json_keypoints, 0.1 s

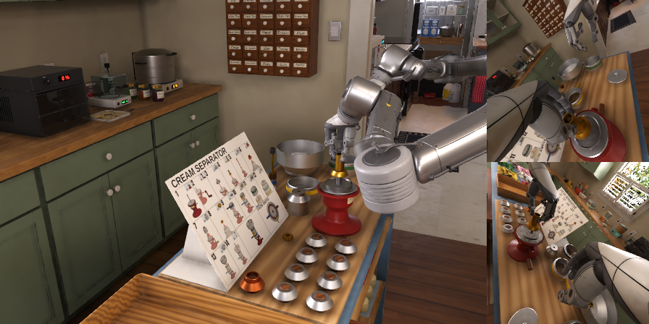R 522 -189 267, 0 0 -100, 76 65 0, 30, tips 15 28 134, 26 74 135, 7 74 136, -11 43 71. L 534 65 239, 2 -1 -100, -65 76 -2, 16, tips 16 -34 133, 26 -67 135, 7 -66 135, -11 -46 60. Base. Camera 267 1254 679, 41 -84 -35, -90 -43 -2
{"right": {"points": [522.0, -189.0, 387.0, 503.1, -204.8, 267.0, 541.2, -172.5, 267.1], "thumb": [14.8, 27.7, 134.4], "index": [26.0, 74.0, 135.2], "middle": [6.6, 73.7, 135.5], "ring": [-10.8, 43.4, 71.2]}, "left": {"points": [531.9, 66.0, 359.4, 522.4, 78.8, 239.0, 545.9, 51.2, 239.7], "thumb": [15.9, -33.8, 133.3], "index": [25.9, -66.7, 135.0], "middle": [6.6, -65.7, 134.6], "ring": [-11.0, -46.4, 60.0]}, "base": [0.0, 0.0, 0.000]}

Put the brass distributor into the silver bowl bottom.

{"right": {"points": [522.0, -188.9, 386.9, 503.1, -204.7, 266.9, 541.3, -172.4, 267.0], "thumb": [14.9, 28.1, 134.5], "index": [26.0, 74.1, 135.3], "middle": [7.0, 74.3, 135.0], "ring": [-10.8, 43.7, 70.5]}, "left": {"points": [532.0, 66.2, 358.2, 527.5, 73.4, 238.0, 541.3, 57.1, 238.4], "thumb": [10.9, -60.3, 123.3], "index": [24.1, -54.9, 130.7], "middle": [6.0, -51.9, 127.8], "ring": [-10.9, -46.2, 60.3]}, "base": [0.0, 0.2, 0.000]}
